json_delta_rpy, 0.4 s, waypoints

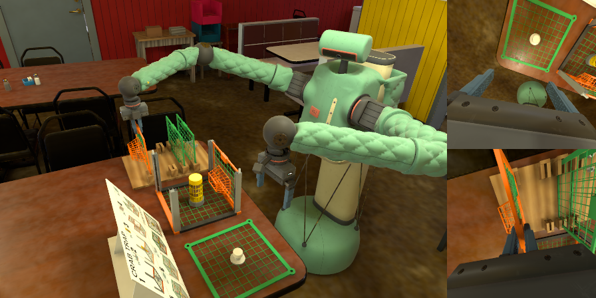R 957 -355 216, -4 0 -100, -99 15 4, 13. L 799 375 287, 0 0 -100, 0 -100 0, 110. Camera 1337 916 903, -47 -71 -53, -84 55 0

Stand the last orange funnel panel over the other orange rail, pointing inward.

{"right": {"position": {"x": 3.6, "y": 28.5, "z": 133.7}, "rotation": {"roll": -0.4, "pitch": -0.6, "yaw": -15.7}, "grip": 0.00}, "left": {"position": {"x": -0.5, "y": 0.1, "z": 0.5}, "rotation": {"roll": -0.1, "pitch": 0.0, "yaw": 0.0}}}
